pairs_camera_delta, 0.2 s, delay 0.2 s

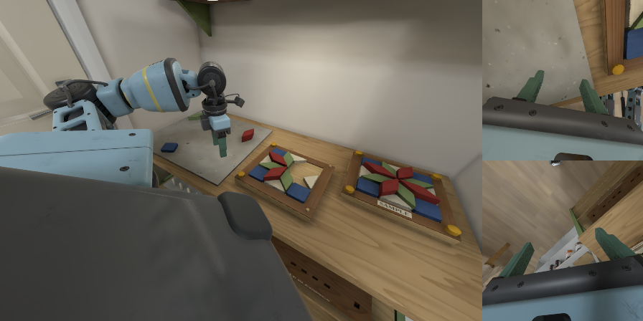R 292 179 2, 0 78 63, -37 -58 72, 110. L -71 -44 546, 1 78 63, 40 57 -72, 64. Base. Head 68 39. Camera 1202, 0 -78 -63

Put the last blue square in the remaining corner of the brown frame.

R: position x=+0 y=+0 z=+0 | L: position x=-98 y=-24 z=+30 rotation rx=+0.4 ry=+8.3 rz=+6.7 | base forward=+0 left=+0 turn_left=+0.0 | head pan=-0.2 tilt=+0.0
